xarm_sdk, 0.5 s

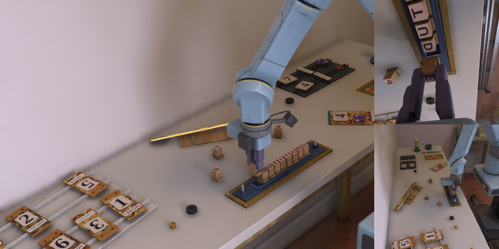R 438 231 75, 1 0 -100, -100 0 -1, 16. Camera -297 951 788, 70 -51 -50, -63 -77 -11
arm.set_servo_cartesian([437.7, 231.2, 75.2, -179.6, 0.0, -89.9])
arm.set_gripper_position(187)

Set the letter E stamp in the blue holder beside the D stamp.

arm.set_servo_cartesian([436.5, 229.6, 44.9, -179.6, -0.1, -90.3])
arm.set_gripper_position(0)
